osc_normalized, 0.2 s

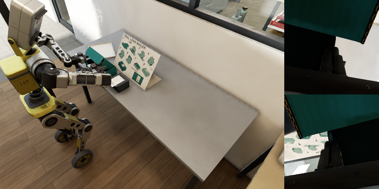R 460 -58 900, 99 -7 -13, 8 100 4, 2. L 464 153 901, 99 4 -13, -4 100 -4, 2. Base. Camera -65 -1068 1791, 45 49 -74, 74 -67 0

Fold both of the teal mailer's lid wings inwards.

[0.000, 0.000, 0.000, 0.000, 0.000, 0.000, 1.00, -0.008, 0.004, 0.003, -0.002, 0.012, 0.004, 0.63, 0.000, 0.000, 0.000]
